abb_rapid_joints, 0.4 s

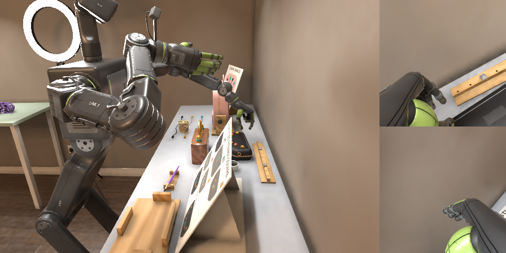R joints 86 38 -50 142 -135 88 -8, 411 -19 508, 45 89 -2, 82 -43 -38, 96, tips 15 -12 123, 21 106 124, 4 106 125, -13 107 122, -28 104 102. L joints 90 61 -116 77 94 -27 21, 582 392 96, 1 -18 -98, -100 -2 0, 15, tips 15 -26 124, 15 -68 126, 6 -44 74, -10 -40 66, -21 -39 59. Torso joints 456. Base. Camera 476 -870 577, -14 93 -35, 99 13 -5
T_ROB_R: MoveAbsJ [85.9,37.7,-50.4,142.0,-135.1,88.3,-8.1], vmax, fine, tool0;
T_ROB_R: g_MoveTo 96.0;
T_ROB_R: Set_thumb [14.9,-12.0,123.1];
T_ROB_R: Set_index [21.1,105.6,124.2];
T_ROB_R: Set_middle [3.9,106.3,125.3];
T_ROB_R: Set_ring [-12.5,106.7,121.6];
T_ROB_R: Set_little [-28.2,104.4,102.2];
T_ROB_L: MoveAbsJ [90.3,60.6,-115.7,76.6,93.8,-26.9,21.1], vmax, fine, tool0;
T_ROB_L: g_MoveTo 14.7;
T_ROB_L: Set_thumb [14.7,-26.0,124.1];
T_ROB_L: Set_index [15.4,-67.6,125.6];
T_ROB_L: Set_middle [6.2,-43.7,74.3];
T_ROB_L: Set_ring [-9.7,-40.4,65.9];
T_ROB_L: Set_little [-21.4,-39.1,59.5];
Set_torso [455.7];
Set_base [0.0,0.0,0.0];

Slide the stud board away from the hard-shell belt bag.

T_ROB_R: MoveAbsJ [85.7,37.6,-50.7,142.3,-135.5,88.4,-7.9], vmax, fine, tool0;
T_ROB_L: MoveAbsJ [84.0,47.8,-111.1,62.1,102.8,-28.7,15.3], vmax, fine, tool0;
T_ROB_L: g_MoveTo 14.9;
T_ROB_L: Set_index [15.3,-67.7,125.8];
T_ROB_L: Set_middle [6.1,-43.7,73.9];
T_ROB_L: Set_ring [-9.7,-40.4,66.0];
T_ROB_L: Set_little [-21.2,-39.1,59.6];
Set_torso [458.1];
